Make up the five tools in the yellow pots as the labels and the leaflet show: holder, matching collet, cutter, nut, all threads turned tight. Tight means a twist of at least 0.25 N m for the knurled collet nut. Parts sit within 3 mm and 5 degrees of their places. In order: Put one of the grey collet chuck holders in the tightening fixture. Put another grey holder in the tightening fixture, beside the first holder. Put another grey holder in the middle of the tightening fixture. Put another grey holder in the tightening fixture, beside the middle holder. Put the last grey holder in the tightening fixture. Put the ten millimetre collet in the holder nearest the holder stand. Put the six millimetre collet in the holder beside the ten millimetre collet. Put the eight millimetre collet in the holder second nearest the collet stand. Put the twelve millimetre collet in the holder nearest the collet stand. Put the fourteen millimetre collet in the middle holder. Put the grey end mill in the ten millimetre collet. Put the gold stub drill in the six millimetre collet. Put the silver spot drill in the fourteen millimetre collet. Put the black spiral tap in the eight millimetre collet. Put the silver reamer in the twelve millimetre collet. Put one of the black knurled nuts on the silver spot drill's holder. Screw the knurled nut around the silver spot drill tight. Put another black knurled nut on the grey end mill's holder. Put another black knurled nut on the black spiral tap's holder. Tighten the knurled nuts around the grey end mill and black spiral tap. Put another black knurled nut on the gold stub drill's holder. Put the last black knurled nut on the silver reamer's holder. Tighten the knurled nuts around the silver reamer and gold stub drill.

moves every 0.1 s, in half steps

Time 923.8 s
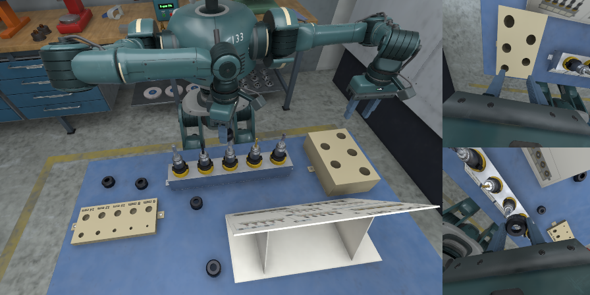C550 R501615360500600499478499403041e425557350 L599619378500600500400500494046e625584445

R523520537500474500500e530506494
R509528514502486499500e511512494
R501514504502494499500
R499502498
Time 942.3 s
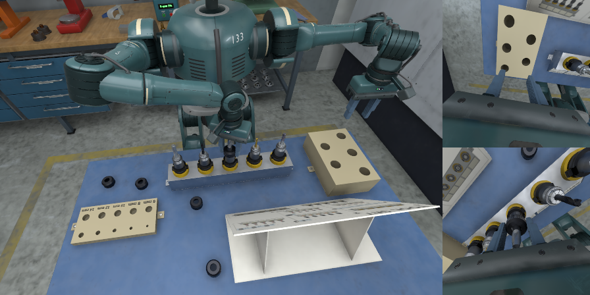C550 R503641363499600500409499543041e433563347 L599619378499600500400500494046e625584445

R501500497497608499500
R501500497497608499500
R501500497497608497500
R501500497497608497500e505476509
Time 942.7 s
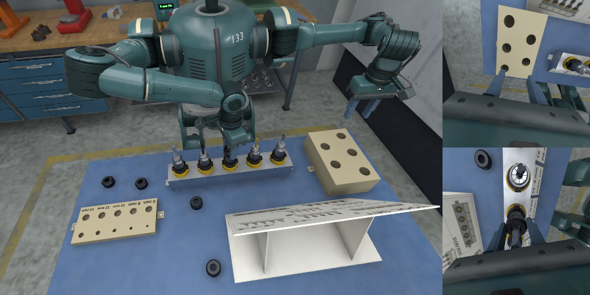C550 R503641363499600501468499595041e434560348 L599619378500600500400500494046e625584445

R501500496497608499500
R501500496496608499500
R501500496496606499500
R501500496496608499500e511472513
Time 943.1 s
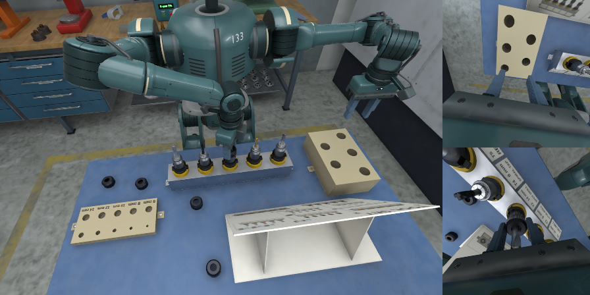C550 R503641363500600501545499589041e435556350 L599619378500600500400500494046e625584445

R501500496496610499500
R501500496496606499500
R501500496498608501500e516468516
R501500496498610501500
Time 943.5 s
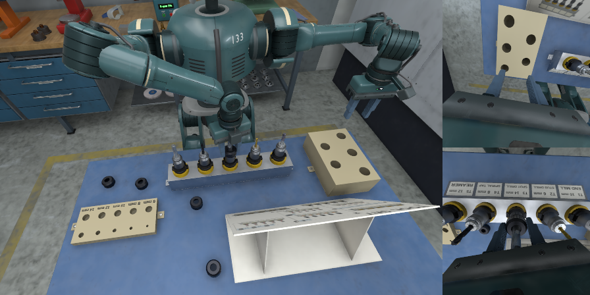C550 R503641363500600501596500529041e437550353 L599619378500600500400500494046e625584445

R501500496498608501500
R499500496497608499500
R501500496497608499500
R501498496498608501500
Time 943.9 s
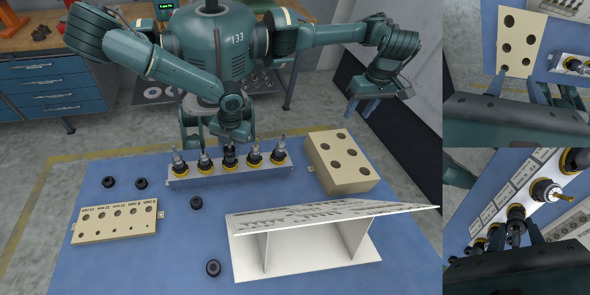C550 R503641363500600501587500451041e440544356 L599619378500600500400500494046e625584445

R501498497498604501500
R501498497497572499500
hold
R501498496498506501500
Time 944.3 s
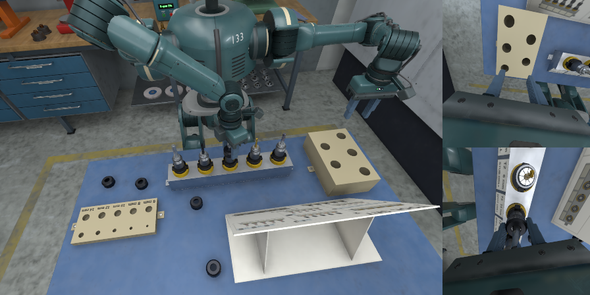C550 R503641363500600501552501414041e443540359 L599619378500600500400500494046e625584445

hold
R500500500500500500500
hold
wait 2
R500500500500498500510
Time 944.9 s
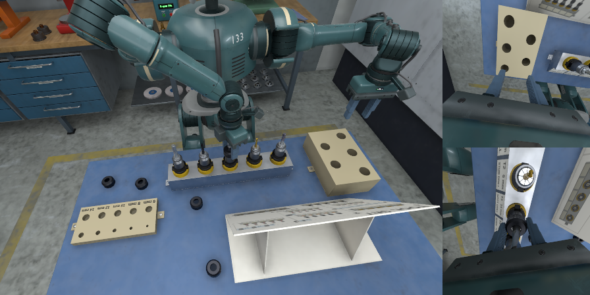C550 R503641363500600501551501414041e444540360 L599619378500600500400500494046e625584445

R500500500500498500509
hold
R500500500498472501500
R499500498498430501500
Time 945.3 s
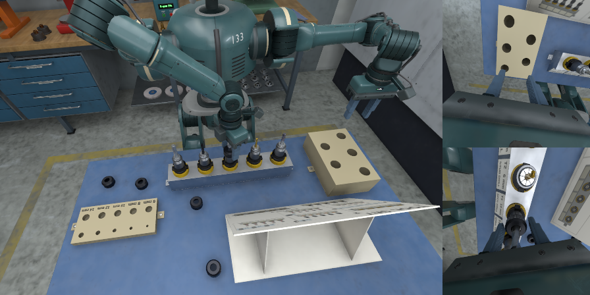C550 R503641363500600500558500418050e443540359 L599619378500600500400500494046e625584445

R499500498500402500500
R499500498501392502500
R500500500501392502500
R500500500501394502500
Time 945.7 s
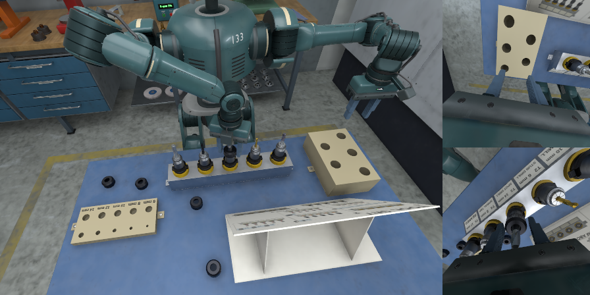C550 R503641362500600500596500472050e439547355 L599619378500600500400500494046e625584445

R500500500500392500500
R500500500500392500500
R500500500500392500500
R500500500501392502500e493518492
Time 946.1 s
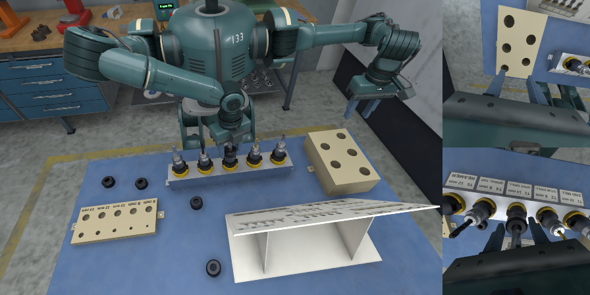C550 R503641362500600500587500549050e436553351 L599619378500600500400500494046e625584445

R500500500501390502500
R500500500500392500500
R500500500500394500500
R500502500501392502500
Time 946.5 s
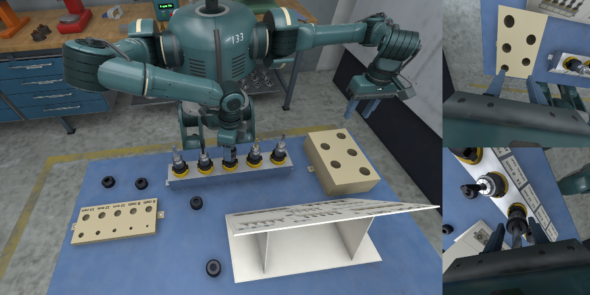C550 R503641362500600500525500597050e434557349 L599619378499600500400500494046e625584445

R500500500501390502500e496516493
R500500500500392500500
R500500500500394500500
R500502500501392502500
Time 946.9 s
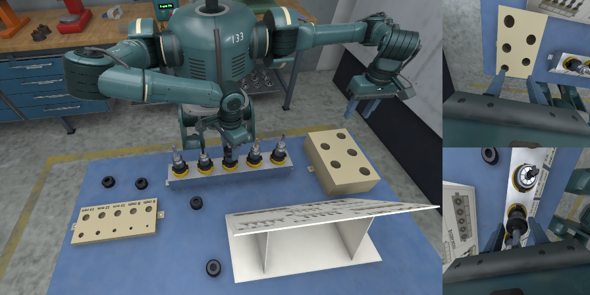C550 R503641363500600500439500580050e433562348 L599619378500600500400500494046e625584445

R500500500501392502500
R500500500501392502500e497510497
R500500500500390500500
R500500500500392500500
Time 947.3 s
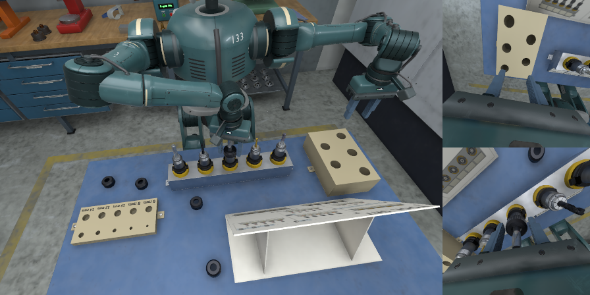C550 R503641362500600500401500511050e432565347 L599619378500600500400500494046e625584445

R500500500501392502500
R500500500501392502500
R500500500501392502500e499508498
R500500500501392502500
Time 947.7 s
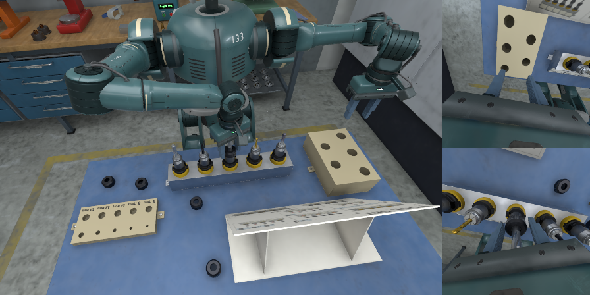C550 R503641362500600500422500437050e431568346 L599619378500600500400500494046e625584445

R500500500500392500500
R500500500500392500500
R500500500501418502500
R500500500500462500500
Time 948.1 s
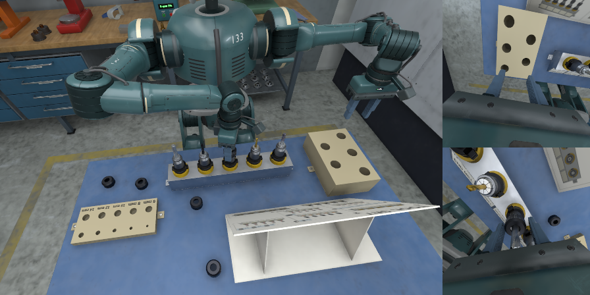C550 R503641362500600500485500401050e431571346 L599619378500600500400500494046e625584445

hold
hold
R500502500500500500480
Re505490503
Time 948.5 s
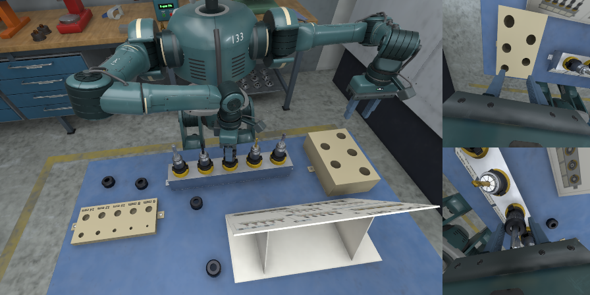C550 R503641362500600500489500401046e431571346 L599619378500600500400500494046e625584445

R500500500
R499500496498502501500
hold
R499500496498528501500
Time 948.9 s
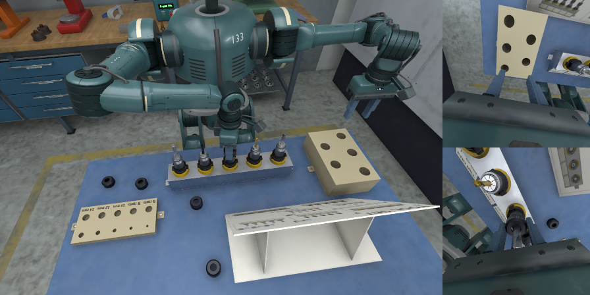C550 R503641363500600500489500401041e431569346 L599619378500600500400500494046e625584445

R499500496498572501500
R499500496498600501500
R499500496498608501500
R499500496498610501500
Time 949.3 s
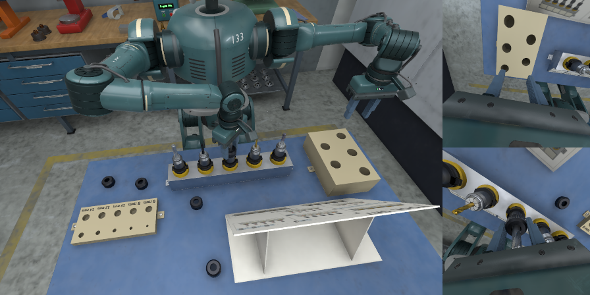C550 R503641363500600500432500426041e431569346 L599619378500600500400500494046e625584445

R499500496498612501500e506482504
R499500496497610499500
R499500496497612499500
R499500496497612499500e504482505
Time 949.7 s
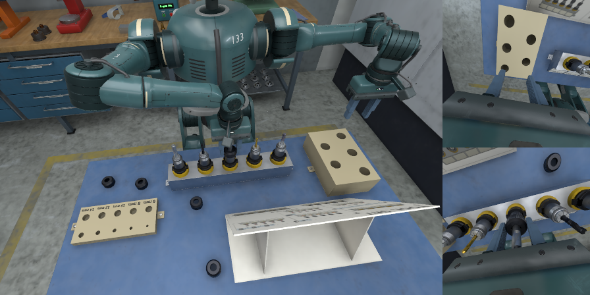C550 R503641363500600500401500488041e432566347 L599619378499600500400500494046e625584445

R499500496497612499500
R501500496497610499500
R501500496499610498500e504482505
R499500496497610499500
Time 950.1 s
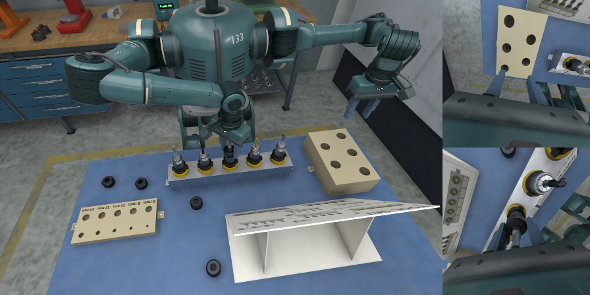C550 R503641363500600501429499570041e433562348 L599619378500600500400500494046e625584445

R499500496497612499500
R501500496497610499500
R501500496497608499500e507476508
R501500496497610499500
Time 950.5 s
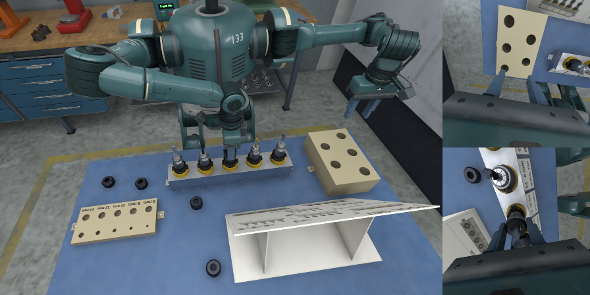C550 R503641363500600501501499600041e434559349 L599619378500600500400500494046e625584445

R499500496497612499500
R499500496496612499500
R499500496496610499500e513470513
R499500496498612501500
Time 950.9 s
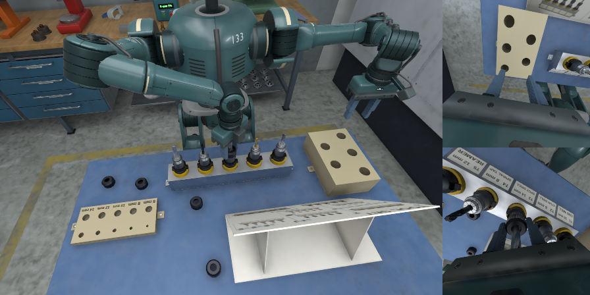C550 R503641363500600501573499568041e435554351 L599619378500600500400500494046e625584445

R499500496498610501500
R499500498498610501500
R499498498498612501500e517468518
R499498498498610501500
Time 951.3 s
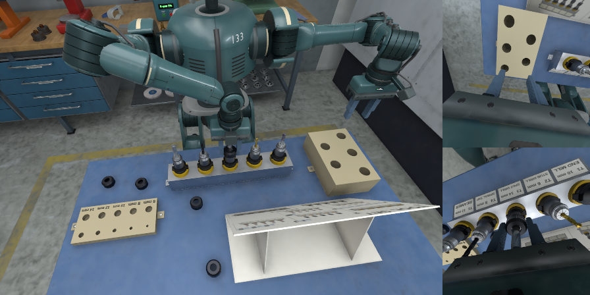C550 R503642363500600500600500494041e438549353 L599619378500600500400500494046e625584445

R501498497498610501500
R501498497498610501500
R501498497497608499500e521464525
R501498497497580499500
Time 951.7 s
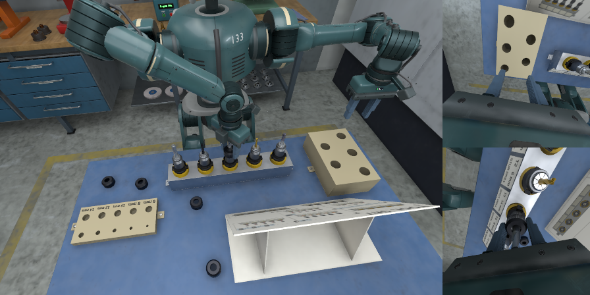C550 R503642363500600500564500423041e442543357 L599619378500600500400500494046e625584445

R501498497498536501500
hold
hold
R501498497499500498510
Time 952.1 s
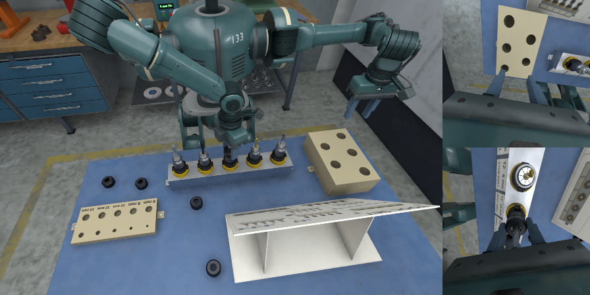C550 R503642363499600500551501414041e443541358 L599619378500600500400500494046e625584445

R501498497499500498509
hold
hold
R500500500498488501500
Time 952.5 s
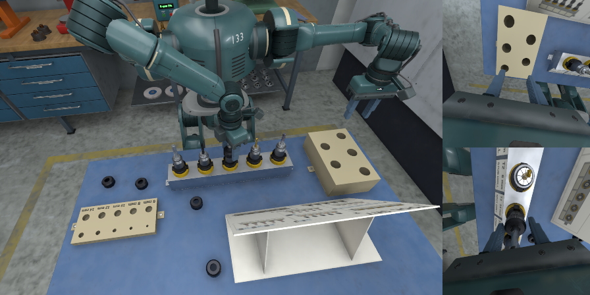C550 R503641362500600500551500414050e443541358 L599619378500600500400500494046e625584445

R498500501499450503500
R498500501501412502500
R499502498501394502500
R500502500500390500500
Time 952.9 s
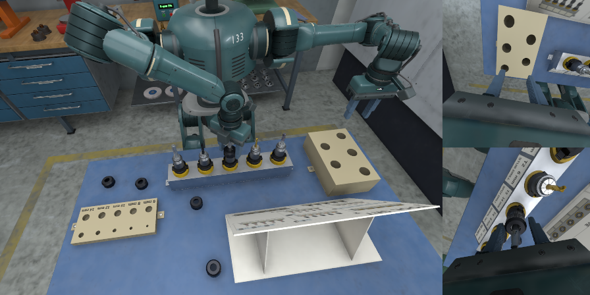C550 R503641362500600500588500453050e440545355 L599619378500600500400500494046e625584445

R500500500500392500500
R500500500501390502500
R500500500501390502500
R500500500501392502500e490520491
